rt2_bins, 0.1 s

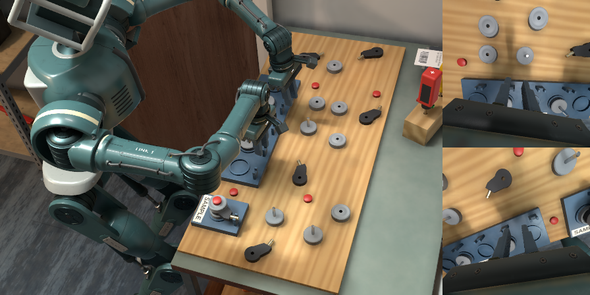R 453 -10 111, 1 0 -100, -44 -90 0, 24. L 530 175 111, 13 -6 -99, -43 -90 -1, 24. Base. Camera 598 -1096 1390, -15 64 -75, 99 9 -12

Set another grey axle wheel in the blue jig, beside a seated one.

0 139 110 128 128 128 128 200 138 120 125 131 136 128 200 128 128 128
